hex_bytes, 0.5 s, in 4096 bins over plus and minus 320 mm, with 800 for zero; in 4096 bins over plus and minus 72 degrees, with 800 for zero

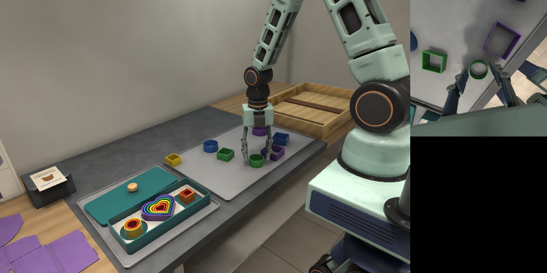R 153 493 829, 1 100 -1, 100 -1 -1, 62. Base. Camera 535, -2 44 90, 100 6 0

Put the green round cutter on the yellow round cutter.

8028007DB800800800AE6800800800
